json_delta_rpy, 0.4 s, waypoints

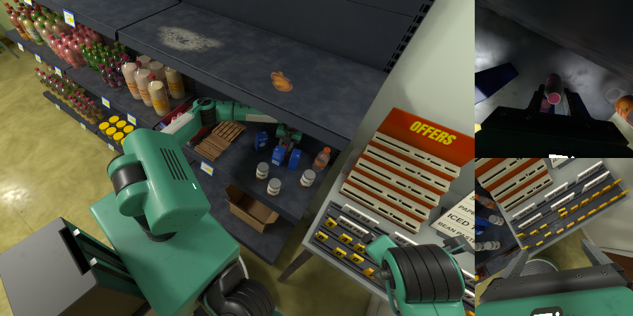R 357 -410 371, 41 -9 -91, -21 -98 0, 110. L 703 75 62, 0 0 -100, 41 -91 0, 37. Base. Camera 39 -248 916, 43 41 -81, 71 -70 2

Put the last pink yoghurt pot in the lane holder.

{"right": {"position": {"x": 0.0, "y": 0.1, "z": 0.0}}, "left": {"position": {"x": -3.4, "y": 12.4, "z": 100.1}, "rotation": {"roll": 0.0, "pitch": 0.0, "yaw": 0.5}, "grip": 0.30}, "base": {"forward": 0.0, "left": -0.1, "turn_left": 0.0}}
